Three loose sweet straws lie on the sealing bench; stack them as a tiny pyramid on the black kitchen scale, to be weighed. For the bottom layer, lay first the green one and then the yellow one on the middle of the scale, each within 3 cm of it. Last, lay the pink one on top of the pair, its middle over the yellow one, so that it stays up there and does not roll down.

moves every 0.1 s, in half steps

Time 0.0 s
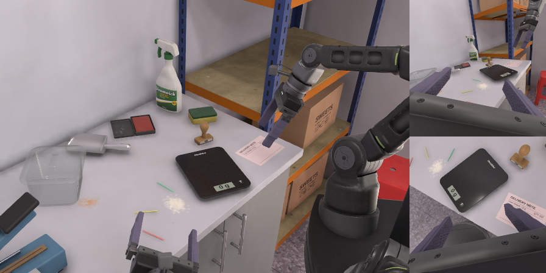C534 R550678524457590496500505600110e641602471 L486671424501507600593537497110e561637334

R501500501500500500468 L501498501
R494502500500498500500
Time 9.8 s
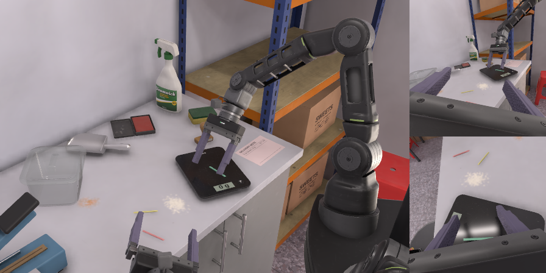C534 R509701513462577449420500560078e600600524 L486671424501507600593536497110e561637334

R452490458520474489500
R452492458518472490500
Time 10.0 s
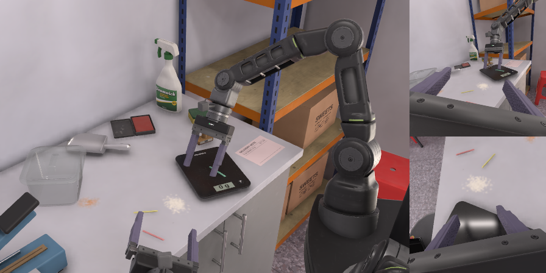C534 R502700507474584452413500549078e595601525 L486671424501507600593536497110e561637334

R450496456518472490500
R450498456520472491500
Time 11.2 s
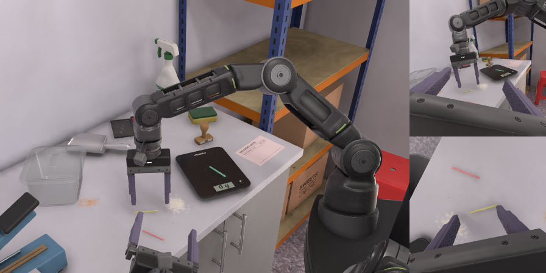C534 R470706478501600491401501490078e550622508 L486671424501507600593536497110e562636334

R482520479508490503500
R494516489504494501500
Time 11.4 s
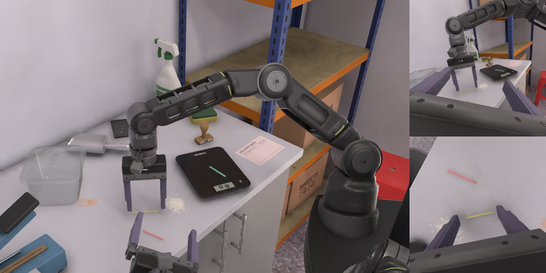C534 R468708476501600494401501487078e547624505 L486671424501507600593536497110e562636334

R501508496
hold
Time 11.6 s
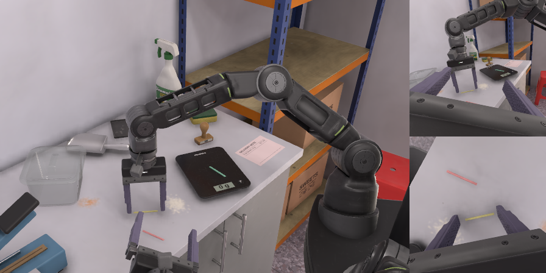C534 R468709475501600495401501486078e547625504 L486671424501507600593536497110e562636334

R501498501
hold
R501500501
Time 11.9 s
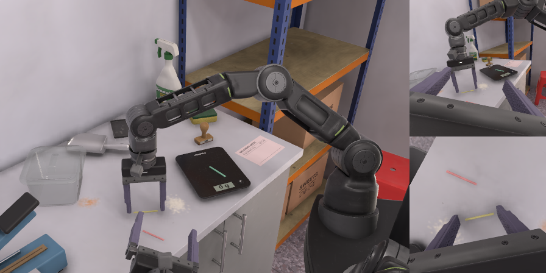C534 R468709475501600495401500486078e547625504 L486671424501507600593536497110e562637334

R503506500
R501512499500500500497
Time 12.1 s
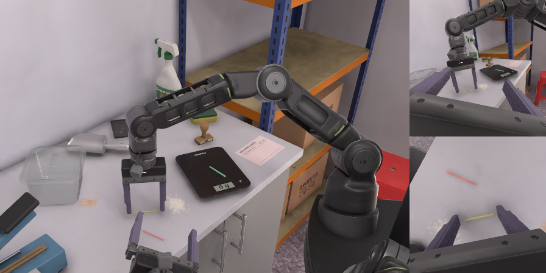C534 R468710475501600495401500486078e547625504 L486671424501507600593536497110e562637334

R500516500
R500516500
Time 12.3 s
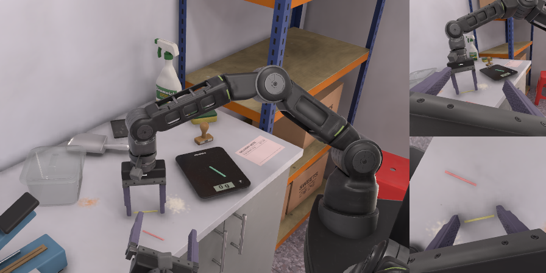C534 R468712475501600495401501486078e546626504 L486671424501507600593536497110e562637334

R503512500
R504506501500500500497
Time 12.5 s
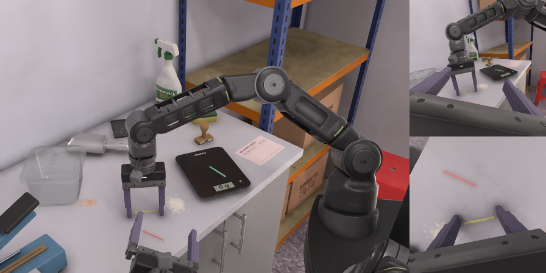C534 R468713475501600495401501486075e546626504 L486671424501507600593536497110e562637334

R503502503
hold
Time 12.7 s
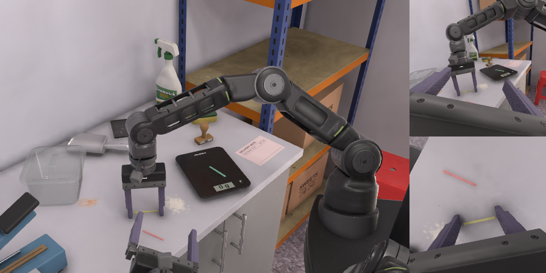C534 R468714475501600495401501486072e546626504 L486671424501507600593536497110e562637334

hold
R501498501500500500497
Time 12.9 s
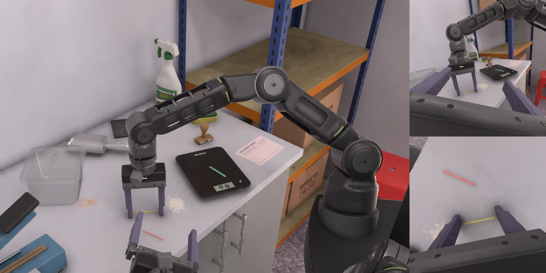C534 R468714475501600495401501486072e546626504 L486671424501507600593536497110e562637334

hold
R503498500500500500497
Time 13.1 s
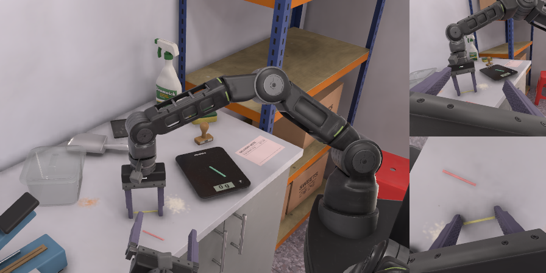C534 R468714475501600495401501486069e546627504 L486671424501507600593536497110e562637334

hold
R501498501499500501497
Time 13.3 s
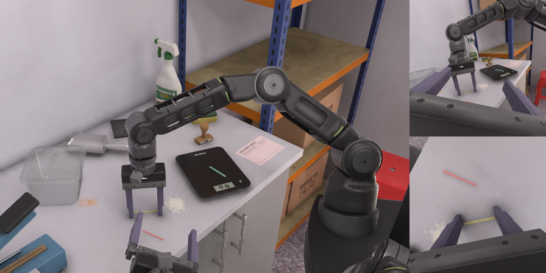C534 R468714475502600495401501486066e546626504 L486671424501507600593536497110e562637334

hold
hold
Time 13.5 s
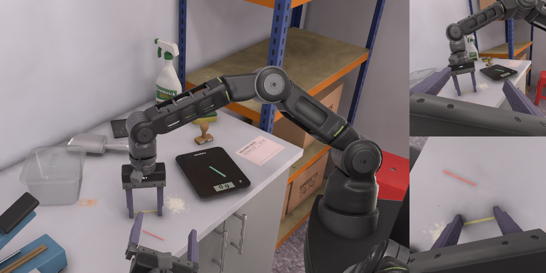C534 R468714475501600494401500486065e546626504 L486671424501507600593536497110e562637334

R503498500500500500496
R503498500501500501509
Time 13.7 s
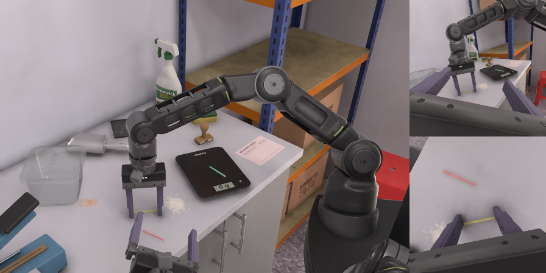C534 R468714475501600494401500486065e546626504 L486671424501507600593536497110e562637334

hold
R501498501500500500500
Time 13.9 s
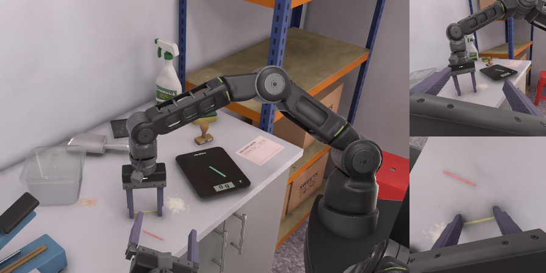C534 R468714475501600495401500486064e546626504 L486671424501507600593536497110e562637334

R503500503500500500497
R503500503500500500509
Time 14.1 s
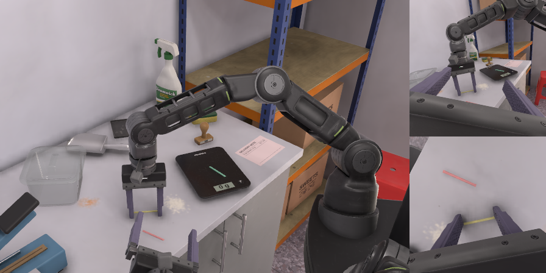C534 R468714475501600495401500486065e546626504 L486671424501507600593536497110e562637334

hold
R501498501
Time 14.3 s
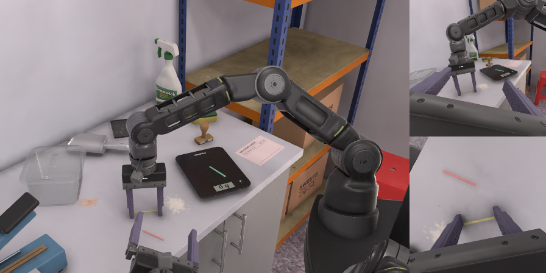C534 R468714475501600495401500486065e546626504 L486671424501507600593536497110e562637334

hold
hold
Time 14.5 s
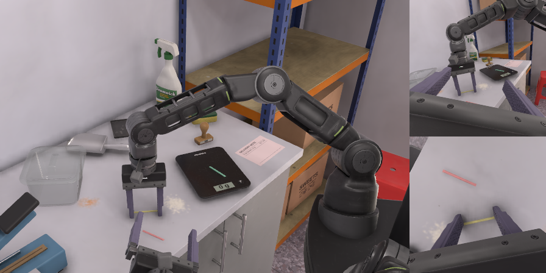C534 R468714475501600495401500486064e546626504 L486671424501507600593536497110e562637334

R506486503497502500500
R511474508496506499500
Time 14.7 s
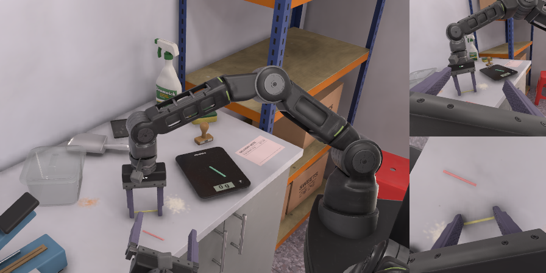C534 R468713475501600494401500486064e546626504 L486671424501507600593536497110e562637334

R526464523490512499500
R541460535484518499500
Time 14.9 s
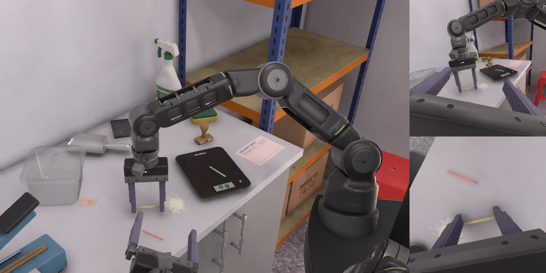C534 R470709477501600491400500491064e549623507 L486671424501507600593536497110e562637334

R551462545477524500500
R555470549475528500500
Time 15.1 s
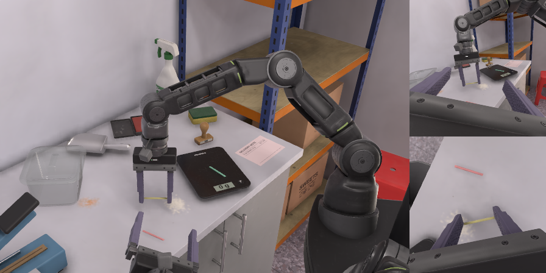C534 R476705482499599483400499500064e556617513 L486671424501507600593536497110e562637334

R557478551476528499500
R558484549476528502500
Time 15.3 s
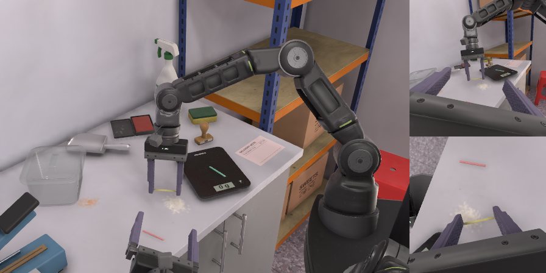C534 R482703487497597475401500511064e564613519 L486671424501507600593536497110e562637334

R558486549477526503500
R557486551476526504500
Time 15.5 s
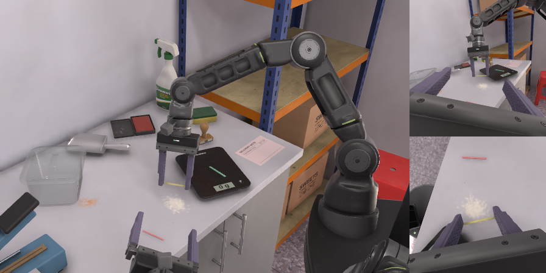C534 R488701493492594467402500521064e573609524 L486671424501507600593536497110e562637334

R555490549477528506500
R555492549477528506500
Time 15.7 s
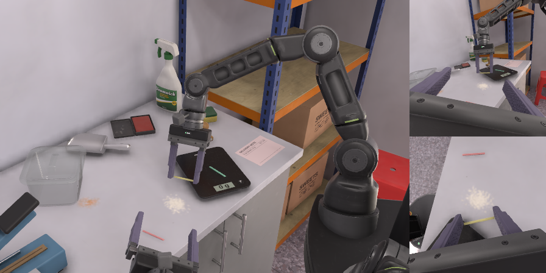C534 R494700498486591460405500532064e582606526 L486671424501507600593536497110e562637334

R557494551477526509500
R557496551479526510500
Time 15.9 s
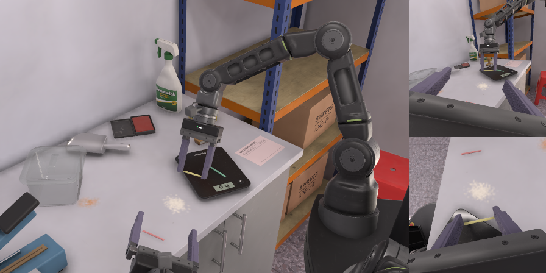C534 R500699504479586454409500541064e590603526 L486671424501507600593536497110e562637334

R555498549479528510500
R557500548479528510500
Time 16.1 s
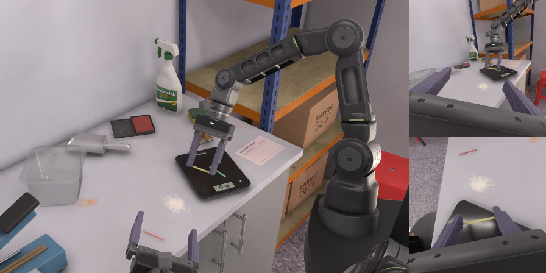C534 R506699509470581450414500551064e597601525 L486671424501507600593536497110e561637334

R555504546480526511500
R551506545482524513500
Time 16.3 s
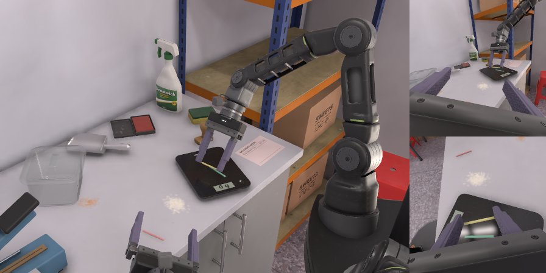C534 R512700515461576448420500560064e602600523 L486671424501507600593536497110e561637334

R543508537484522513500
R534512528489518511500
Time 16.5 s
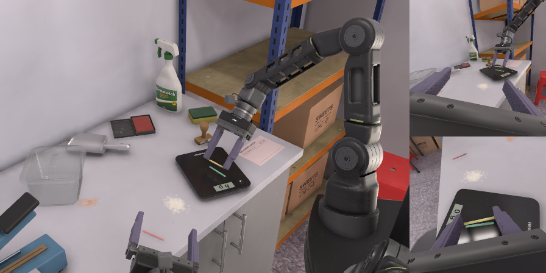C534 R516700518455572447424500565064e605599522 L486671424501507600593536497110e561637334

R523514517494510506500
R511512508497506503500
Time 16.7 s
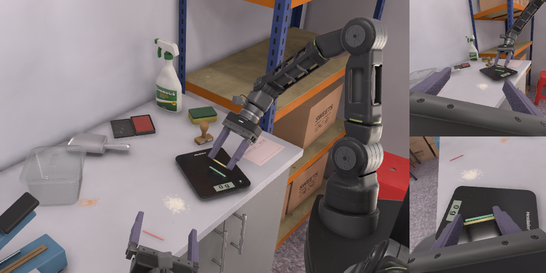C534 R519702521448568447428500570064e606599522 L486671424501507600593536497110e561637334

R506508503
hold
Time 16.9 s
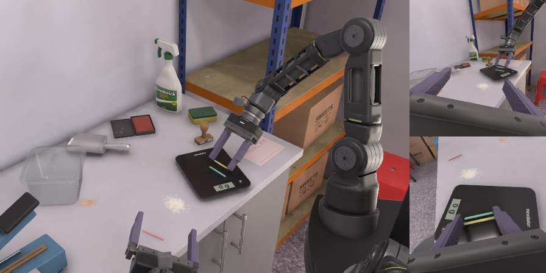C534 R520703521447567448429500571064e606599523 L486671424501507600593536497110e561637334

hold
hold
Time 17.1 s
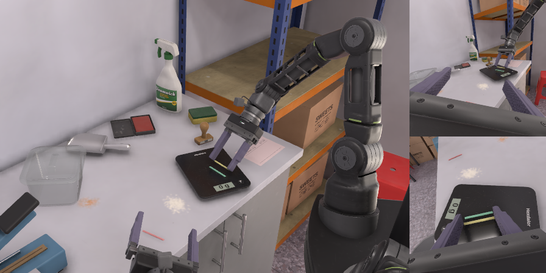C534 R520704521447567448429500571064e606599523 L486671424501507600593536497110e561637334

R496504496
R491510492
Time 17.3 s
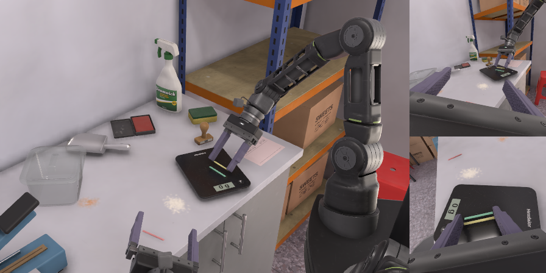C534 R519704521447567448429500571064e606599523 L486671424501507600593536497110e561637334

R493512490
R496510490
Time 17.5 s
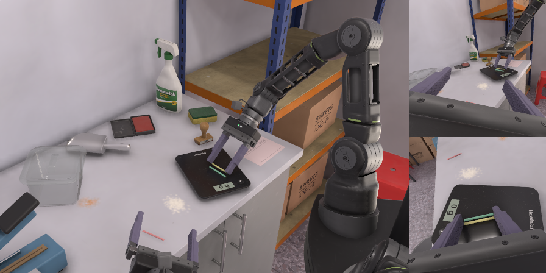C534 R518706520447567448429500571064e605600524 L486671424501507600593536497110e561637334

R497508494
R499506496500500500514
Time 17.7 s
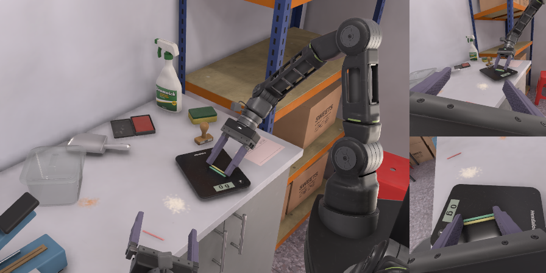C534 R518707519447567448429500571064e604600525 L486671424501507600593536497110e561637334

hold
hold
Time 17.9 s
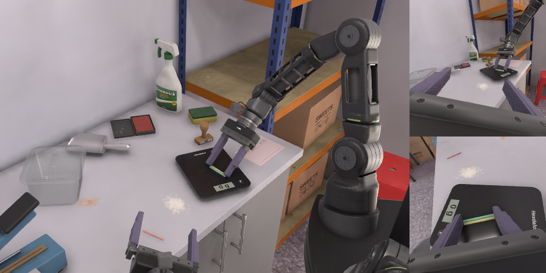C534 R518707519448567448429500571064e604600525 L486671424501507600593536497110e561637334

hold
hold
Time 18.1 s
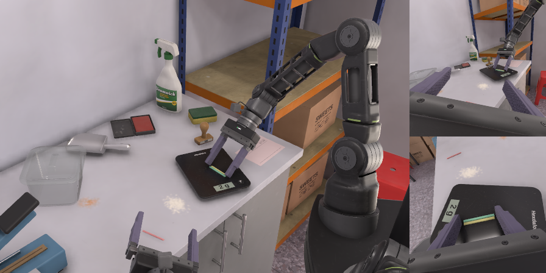C534 R518707519448567448429500571076e604600525 L486671424501507600593536497110e561637334

hold
hold
hold
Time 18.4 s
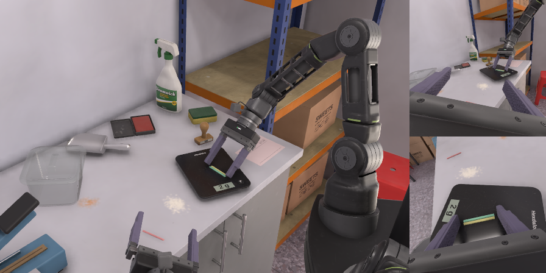C534 R518707519448567448429500571078e604600525 L486671424501507600593536497110e561637334

R500488497
R496476490500498500500
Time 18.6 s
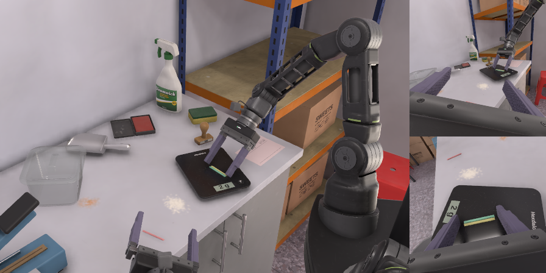C534 R517705519448567448429500571078e604600524 L486671424501507600593536497110e561637334

R480468466500494500500
R463468444500492500500
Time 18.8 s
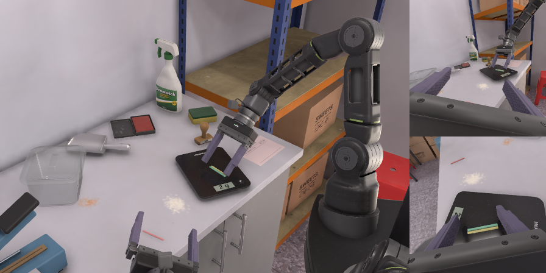C534 R514702514449567446427500569078e605599523 L486671424501507600593536497110e561637334

R452474427500490500500
R446482418499488501500
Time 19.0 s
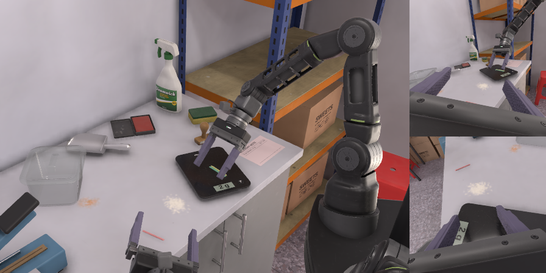C534 R508700505452567444425500566078e603599523 L486671424501507600593536497110e561637334

R444488414499488501500
R444494414500488500500
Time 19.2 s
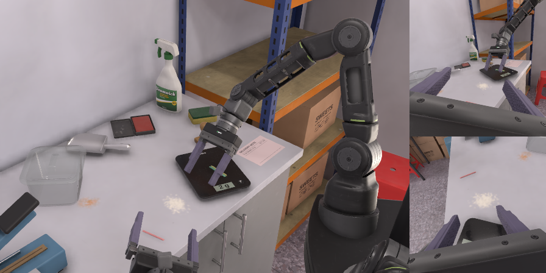C534 R502699496454567442422501562078e600600524 L486671424501507600593536497110e561637334

R443498415501488501500
R443502415500488503500e444522520
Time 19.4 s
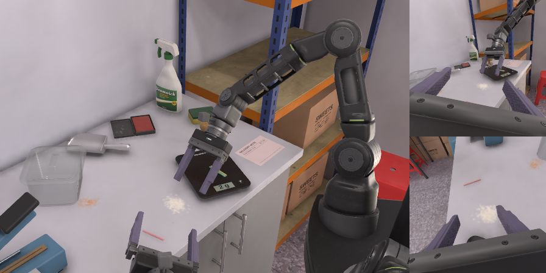C534 R495699486457568440419500558078e594602525 L486671424501507600593536497110e562637334

R443506415499488501500
R444508417499490501500
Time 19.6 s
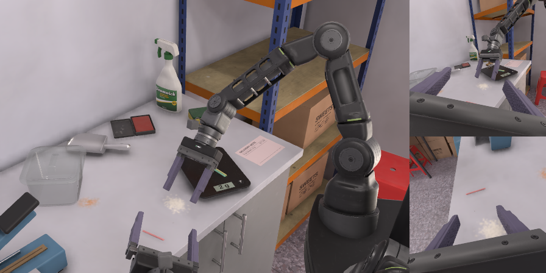C534 R489700477460567438416500554078e587605528 L486671424501507600593536497110e562637334

R446512415499490501500
R447518422500490500500
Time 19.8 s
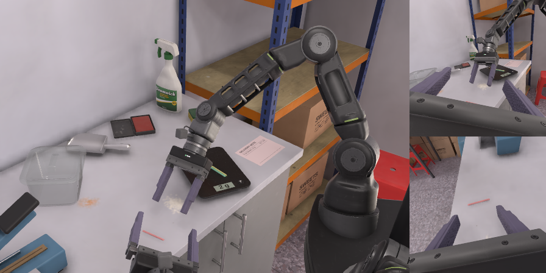C534 R483701467463567436414501551078e579608528 L486671424501507600593536497110e562637334

R456522437500492500500
R467524451500494503500
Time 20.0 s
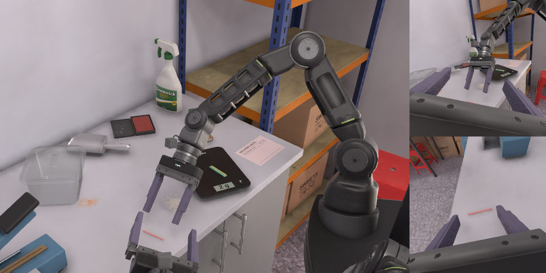C534 R478704461465567435412501548078e571611526 L486671424501507600593536497110e562636334

R481520470
R491514486
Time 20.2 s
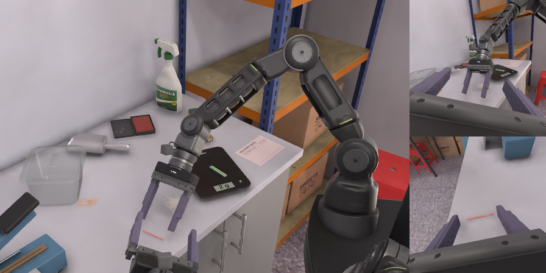C534 R476706458465567434412500547078e567614526 L486671424501507600593536497110e562636334

R499508496
R503502500500500500500
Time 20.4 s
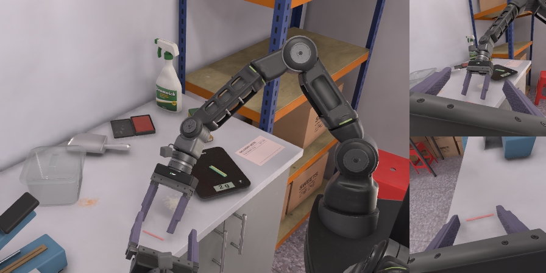C534 R476707457465567435412500548078e567614526 L486671424501507600593536497110e562636334

hold
hold
R497506497
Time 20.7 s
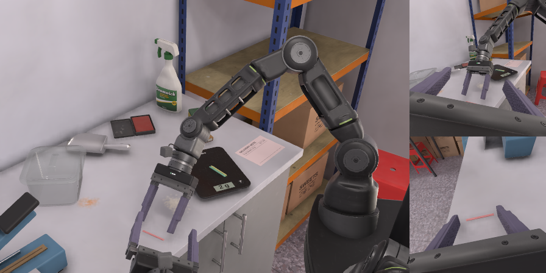C534 R476707457465567435412500547078e567614525 L486671424501507600593536497110e562637334

R494514492500500500497
R493518490
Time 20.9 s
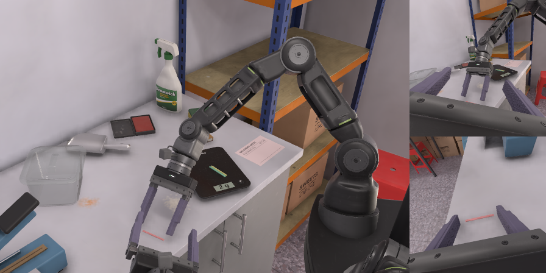C534 R475709456465567434412500547078e565616525 L486671424501507600593536497110e562637334

R494516489501502501500
R497510492
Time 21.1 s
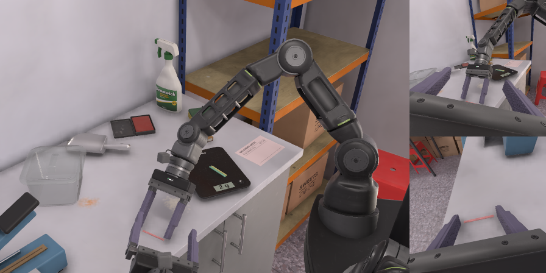C534 R474711455464567435412500548075e563617525 L486671424501507600593536497110e562637334

R500506494500500500497
hold
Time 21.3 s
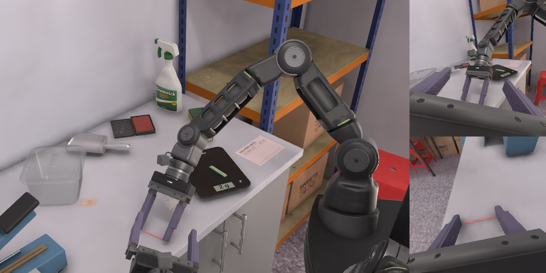C534 R474711454464567435412500548072e563617525 L486671424501507600593536497110e562637334

R500500500
hold
